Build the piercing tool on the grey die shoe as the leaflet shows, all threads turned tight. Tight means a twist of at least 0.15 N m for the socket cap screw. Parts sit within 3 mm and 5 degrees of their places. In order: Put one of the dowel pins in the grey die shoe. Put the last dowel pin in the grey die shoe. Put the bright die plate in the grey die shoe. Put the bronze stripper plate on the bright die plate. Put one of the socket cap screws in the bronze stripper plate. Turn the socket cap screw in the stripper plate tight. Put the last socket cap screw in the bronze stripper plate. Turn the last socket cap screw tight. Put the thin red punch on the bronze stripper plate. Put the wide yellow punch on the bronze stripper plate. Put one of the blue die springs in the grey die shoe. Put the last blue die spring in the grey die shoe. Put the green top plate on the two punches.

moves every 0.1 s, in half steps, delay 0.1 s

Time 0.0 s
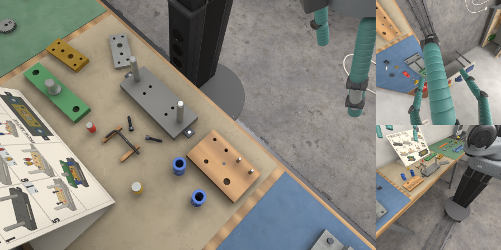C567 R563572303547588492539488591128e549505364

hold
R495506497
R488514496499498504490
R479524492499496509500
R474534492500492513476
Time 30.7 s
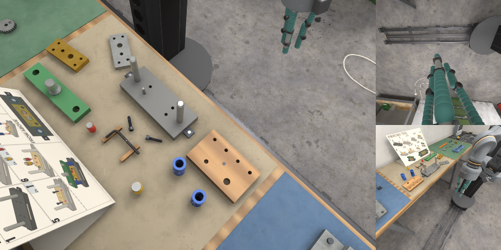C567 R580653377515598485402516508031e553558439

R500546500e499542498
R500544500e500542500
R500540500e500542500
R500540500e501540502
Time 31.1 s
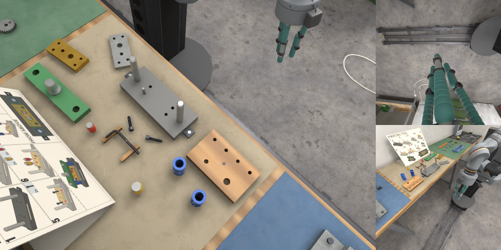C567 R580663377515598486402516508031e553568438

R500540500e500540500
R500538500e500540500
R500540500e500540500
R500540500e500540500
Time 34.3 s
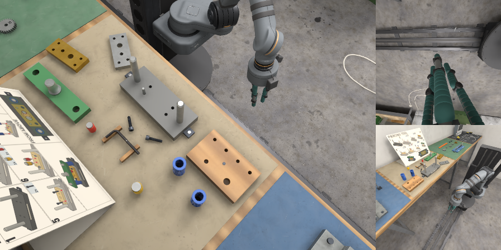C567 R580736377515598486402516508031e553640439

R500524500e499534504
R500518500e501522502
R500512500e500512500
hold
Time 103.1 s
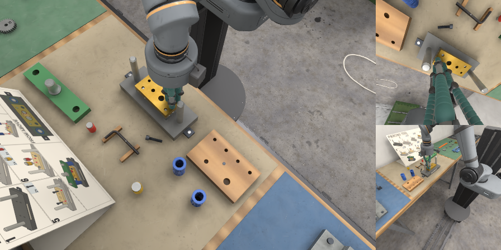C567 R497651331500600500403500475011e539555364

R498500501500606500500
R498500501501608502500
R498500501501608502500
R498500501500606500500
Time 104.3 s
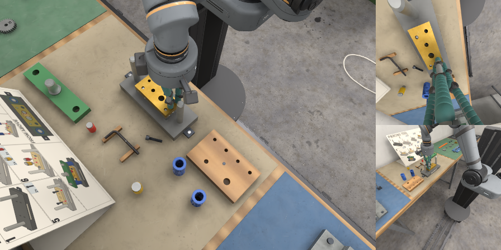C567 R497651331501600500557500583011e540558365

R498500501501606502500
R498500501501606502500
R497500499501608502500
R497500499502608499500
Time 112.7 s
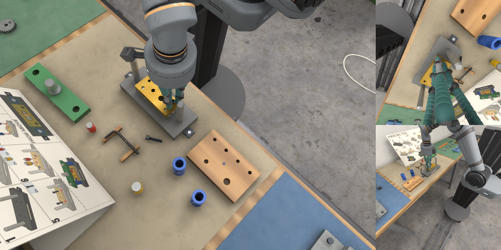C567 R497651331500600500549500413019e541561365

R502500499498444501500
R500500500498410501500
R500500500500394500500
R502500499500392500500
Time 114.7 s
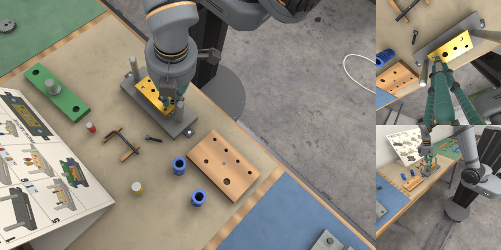C567 R497651331499600500409500541019e540556365

R500500500499390498500
R500500500499392498500e498500501
R500500500500392500500
R501500502500392500500
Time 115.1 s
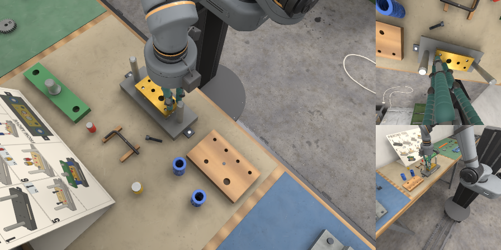C567 R497651331500600500408500461019e539555364

R500500500500392500500
R498500501500392500497
R500500500500392500500
R500500500500400500481
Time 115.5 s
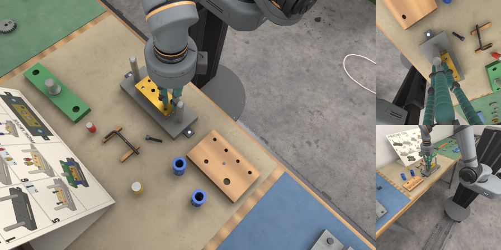C567 R497651331500600500465500406019e539554364

R500500500500440500500
R500500500500486500500
R498500501500510500500
R498500501500524500500
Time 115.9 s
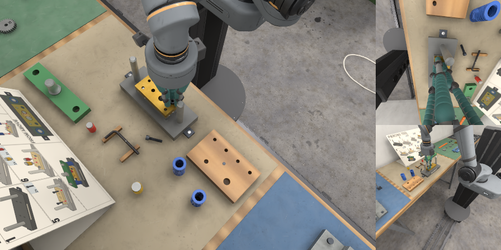C567 R497651331500600500499500400012e539554364

R498500501500556500500
R498500501500590500500
R498500501500606500500
R498500501500608500500
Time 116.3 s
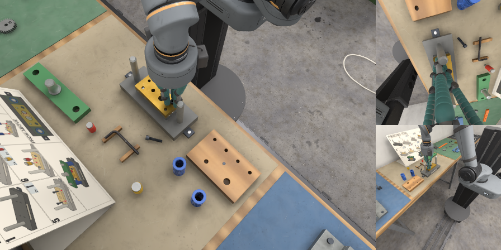C567 R497651331500600500452500412012e539554364

R498500501500606500500
R498500501501606502500e506512500
R498500501503608501500
R498500501500608500500
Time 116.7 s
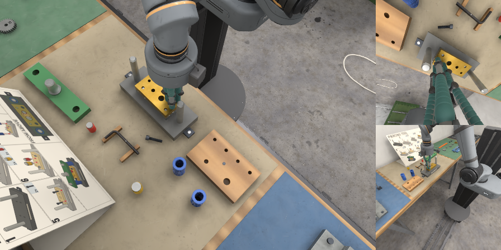C567 R497651331500600500403500474012e540556364

R498500501500606500500
R498500501500606500500
R498500501500608500500
R498500501501608502500
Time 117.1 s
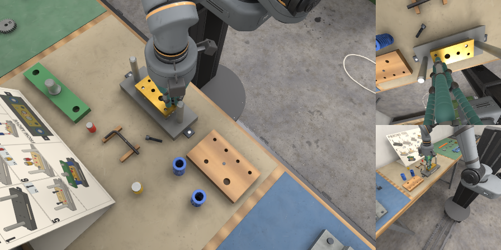C567 R497651331500600500415500552011e540557365

R497500499501606502500
R497500499500606500500
R497500499500608500500
R497500499500608500500
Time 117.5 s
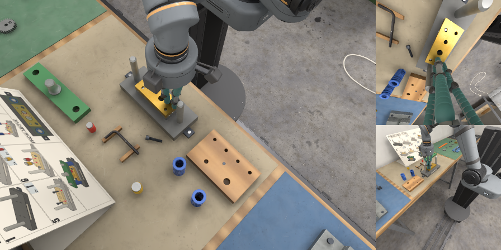C567 R497651331500600500479500598011e540558365

R497500499501606502500
R497500499503606501500
R497500499500608500500
R498500501500608500500
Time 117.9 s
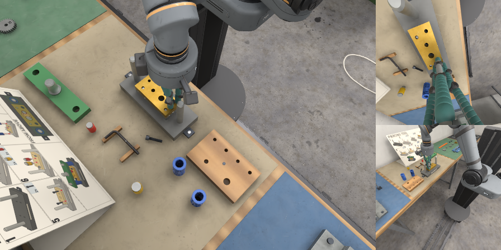C567 R497651331500600501556499583011e540559365

R498500501501606502500e504510501
R497500499501606502500
R497500499501608502500
R497500499500608500500
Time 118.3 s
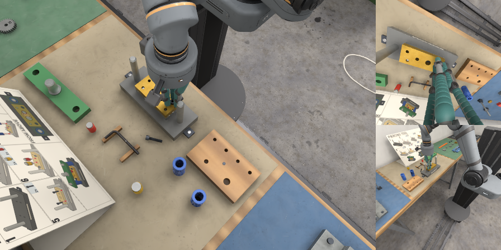C567 R497651331500600500599500516011e541560365

R497500499500606500500
R497498499502606499500
R497498499503608501500
R497498499501600502500
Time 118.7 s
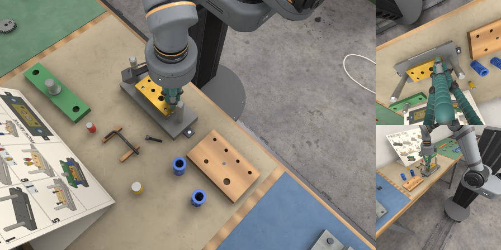C567 R497651331501600500580500440011e541561365

R498498501500562500500
R498498501500522500500
hold
hold
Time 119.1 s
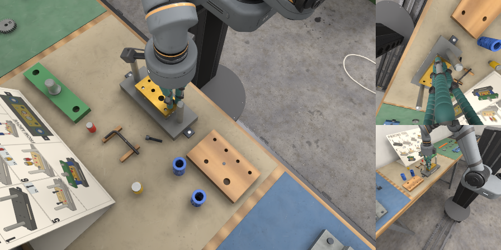C567 R497651331500600500551500414011e541561365

R498498501500502500510
R498498501500504500507
R498498501501498502500
R500498500500482500500
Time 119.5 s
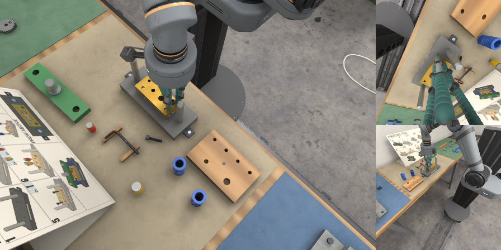C567 R497651331500600500550500414019e541561365

R502500499500444500500
R502500499500410500500
R502500499500394500500
R499500498497390499500
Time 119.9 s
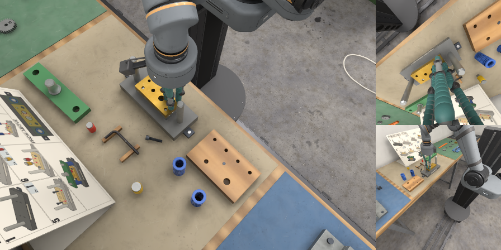C567 R497651331500600501590501456019e541560365

R500500500497392499500
R500500500500392500500
R500500500500392500500e501502497
R500500500500392500500
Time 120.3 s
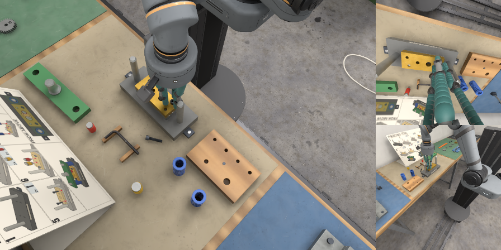C567 R497651331500600500594500535019e541559365

R501500502500392500500
R500500500500390500500
R499500498499392498500
R500500500499392498500
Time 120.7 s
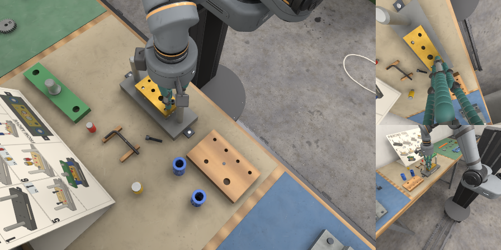C567 R497651331500600500538500593019e540559365

R498500501498392501500
R500500500498392501500
R502500499500392500500
R500500500500392500500
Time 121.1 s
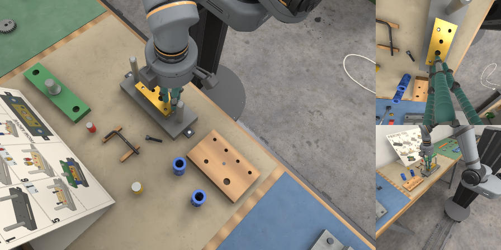C567 R497651331499600500458500591019e540557365

R500500500499392498500
R500500500499392498500
R500500500500390500500
R500500500500390500500
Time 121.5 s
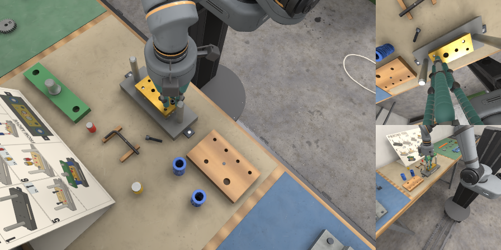C567 R497651331500600500405500531019e540556365

R500500500500392500500e502504499
R500500500500392500500
R500500500500392500500
R498500501500392500500
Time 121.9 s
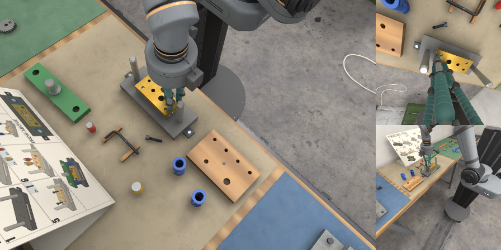C567 R497651331500600500412500452019e540556364

R498500501500392500500
R503500501500392500497
R502500499500392500500
R500500500500400500481
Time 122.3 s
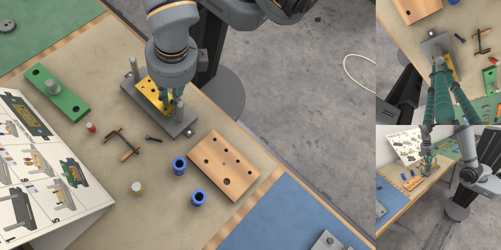C567 R497651331500600500475500403016e539554364

R498500501500440500500
R498500501500484500500
R498500501500510500500
R498500501500524500500
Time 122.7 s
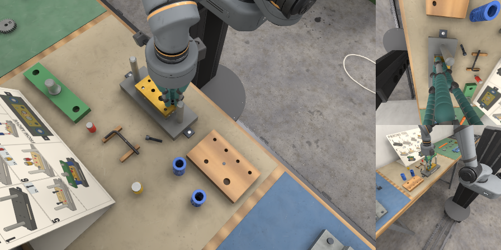C567 R497651331500600500498500400011e539554364

R498500501500558500500
R498500501500592500500
R498500501500608500500
R498500501500610500500
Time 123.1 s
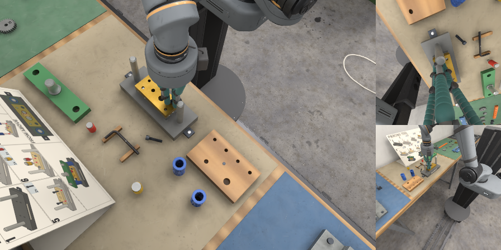C567 R497651331500600500451500413011e539554365

R498500501502610499500
R498500501502610499500
R498500501500610500500
R498500501501610502500
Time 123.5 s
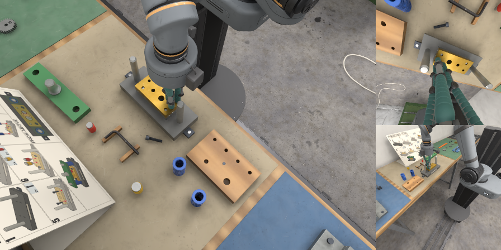C567 R497651331500600500401500488011e539555365

R498500501501610502500
R498500501500612500500
R497500499500612500500
R497500499500610500500e502514499
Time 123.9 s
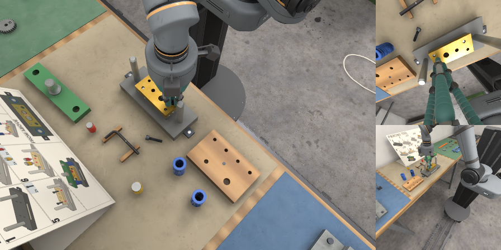C567 R497651331500600500425500566010e540556365

R498500501500610500500
R498500501501610502500
R498500501501610502500
R498500501500610500500
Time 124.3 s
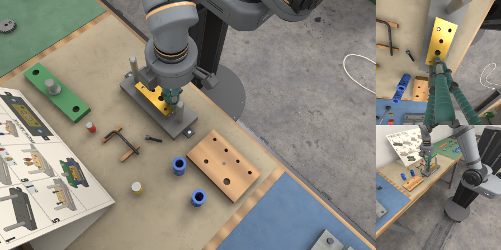C567 R497651331500600500498500600010e541558365

R498500501500610500500
R497500499500610500500
R497500499503610501500
R497500499503610501500
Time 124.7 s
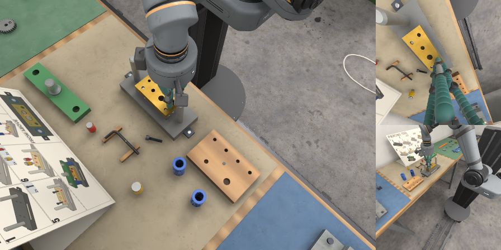C567 R497651331500600500573500569010e541559365

R498500501501610502500
R498500501498604501500
R498500501500566500500
R498500501502526499500
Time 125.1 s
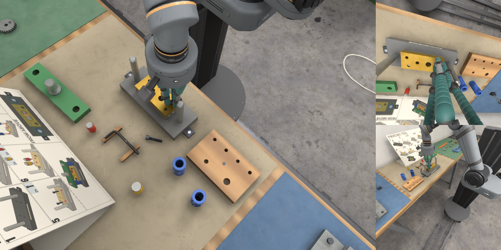C567 R497651331500600500600500508011e541560365

hold
hold
R498500501500500500510
R498500501500500500509
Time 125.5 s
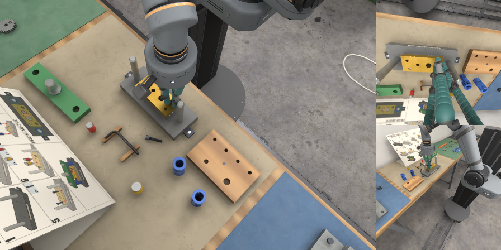C567 R497651331500600500600500505012e541560365

hold
hold
hold
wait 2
R499484498499494503500
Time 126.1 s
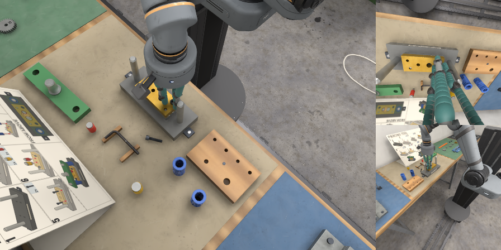C567 R497651331500600500600500505020e541560365

R499466498496488506500
R497452497492474513500
R494450496489462518500
R492452490490456520500
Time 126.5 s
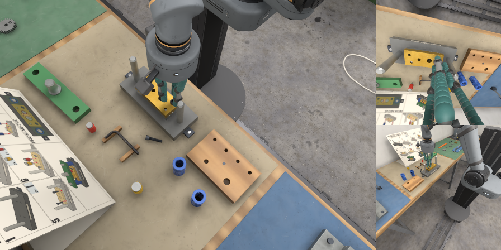C567 R496643330493600495598507520020e547555370

R487460487492454521500
R482466483493454523500
R479474480496454525503
R474484473497450524500
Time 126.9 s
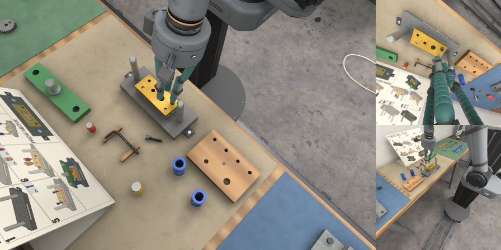C567 R493635327480597485583525550020e553552374

R471498470501448523500
R468512468508446518500
R471520470515442514500
R474524473517442507500
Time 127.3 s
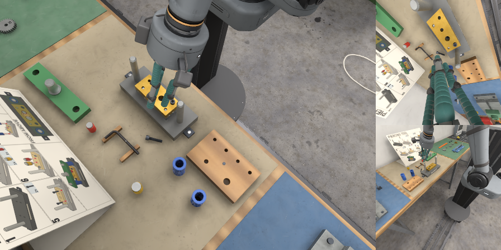C567 R487635321473594479551532579023e550554371

R480528477520446502500e456526464
R481530481522450497500e450532458
R484532482522452491503
R484532482521452487500
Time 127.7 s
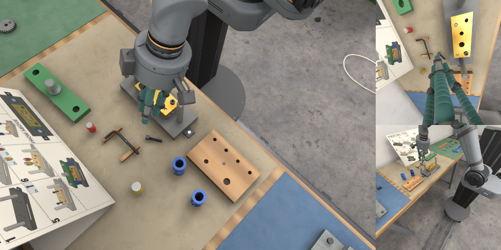C567 R483641316479596484519520596023e542559365

R484536484519454487500
R487540485516456486500
R492542488516460484500
R493540492511470488500
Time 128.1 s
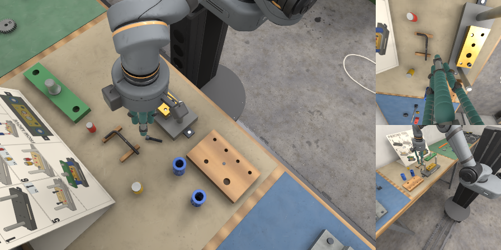C567 R480650312495600496482503598026e525567352

R496534495506482492500
R500518500501492497500
hold
hold
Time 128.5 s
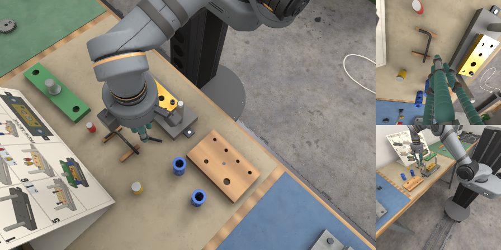C567 R479656311500600500471500596026e522570349

R500500500500500500500
hold
R500502500
R500514500
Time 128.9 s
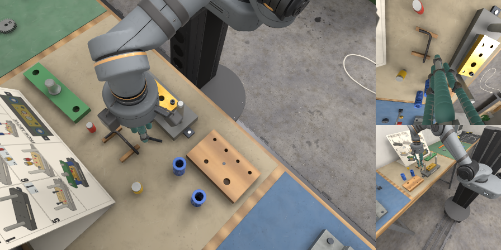C567 R479656311500600500470500596026e522570349

R500528500500502500500
R502534499
R502532499
R500526500
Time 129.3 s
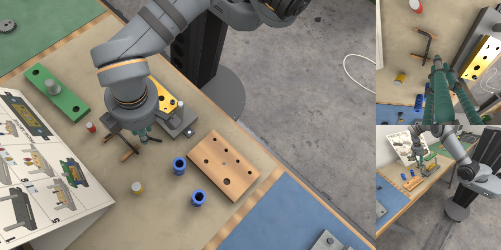C567 R479661311500600500471500596026e521573349

R500518500
R500512500
R500508500
hold
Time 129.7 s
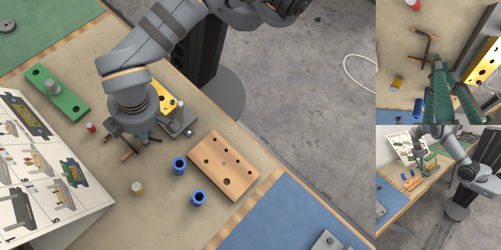C567 R479665311500600500471500596026e521574348

hold
R499502498500500500474
hold
hold
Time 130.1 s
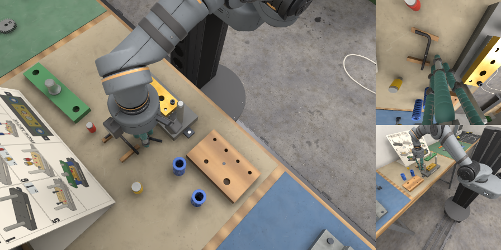C567 R479665311500600500471500596023e521574348

R502500499
hold
hold
hold
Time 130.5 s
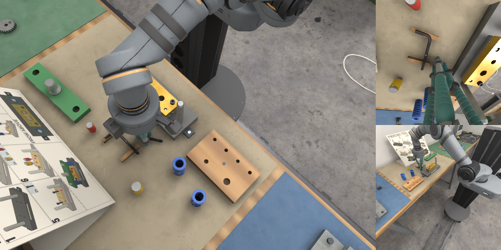C567 R479665311500600500471500596015e521574348

hold
R501482502504506499500
R500462506508514499500
R501452515517526501500
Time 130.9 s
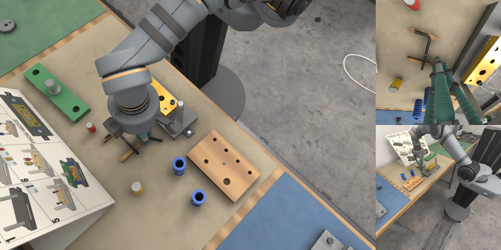C567 R479663312500600502474498597015e521573348

R502450525525536500500
R502454531530540501500
R503462535530540503500
R504468537532540506500
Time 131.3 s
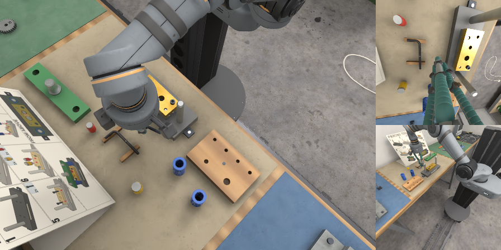C567 R479652317502598519501481598015e518572344

R504472537532540508500
R501474535533540510500
R502476537532538513500
R502478539532538515500
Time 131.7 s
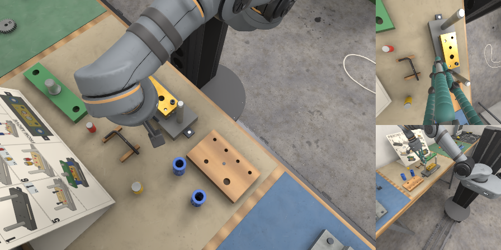C567 R480646325504591540531460586015e514574339

R504478539533536516500
R504480539533534516500
R502482539532534519500
R503482541533532523500
